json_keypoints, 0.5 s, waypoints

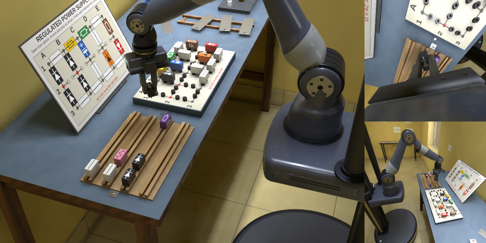R 537 39 104, 0 -1 -100, -75 -66 1, 19. Base. Camera 6 1090 909, 30 -72 -62, -94 -35 -4
{"arm": {"points": [537.4, 40.1, 224.2, 551.7, 52.1, 104.1, 522.6, 26.7, 104.3]}, "base": [0.0, 0.0, 0.000]}

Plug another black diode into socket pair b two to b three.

{"arm": {"points": [491.7, -80.2, 223.3, 495.4, -66.4, 103.2, 487.9, -95.1, 103.4]}}
